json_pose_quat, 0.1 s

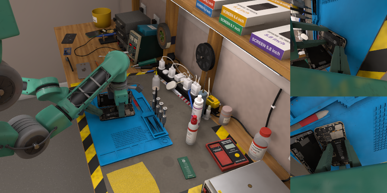R 392 -167 10, 0 0 -100, -40 -92 1, 35. L 326 -130 13, 68 -30 -67, -62 27 -74, 0. Base. Camera -8 -825 713, 49 61 -63, 78 -62 1
{"right": {"position": [0.392, -0.167, 0.010], "rotation": [0.002, 0.979, -0.205, -0.002], "gripper": 0.035}, "left": {"position": [0.326, -0.130, 0.013], "rotation": [0.220, -0.500, 0.766, -0.339], "gripper": 0.000}, "base": [0.000, 0.000, 0.000]}

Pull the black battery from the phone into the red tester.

{"right": {"position": [0.393, -0.168, 0.019], "gripper": 0.026}, "left": {"position": [0.326, -0.130, 0.002], "rotation": [0.216, -0.502, 0.768, -0.334]}}
